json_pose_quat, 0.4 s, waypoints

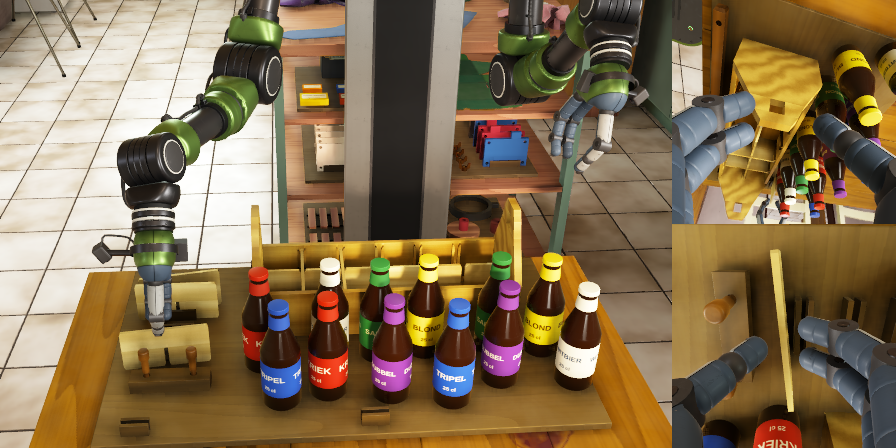R 685 -343 855, 2 -6 -100, -97 -25 0, 20, tips 0 -20 145, 12 18 147, -12 17 147. L 451 270 1033, 10 -29 -95, 94 34 0, 38, tips 0 28 145, 12 -27 146, -12 -27 146. Base. Camera 1645 1 1599, -86 -7 -51, -8 100 0
{"right": {"position": [0.685, -0.343, 0.855], "rotation": [0.020, 0.790, -0.612, 0.025], "gripper": 0.020, "thumb": [0.000, -0.020, 0.145], "index": [0.012, 0.018, 0.147], "middle": [-0.012, 0.017, 0.147]}, "left": {"position": [0.451, 0.270, 1.033], "rotation": [0.127, 0.565, 0.810, -0.089], "gripper": 0.038, "thumb": [0.000, 0.028, 0.145], "index": [0.012, -0.027, 0.146], "middle": [-0.012, -0.027, 0.146]}, "base": [0.000, 0.000, 0.000]}

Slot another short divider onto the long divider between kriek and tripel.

{"right": {"position": [0.686, -0.343, 0.829], "gripper": 0.006, "thumb": [0.000, -0.013, 0.145], "index": [0.012, 0.010, 0.147], "middle": [-0.012, 0.008, 0.147]}, "left": {"position": [0.452, 0.271, 1.033], "gripper": 0.039, "index": [0.012, -0.028, 0.146], "middle": [-0.012, -0.028, 0.146]}}
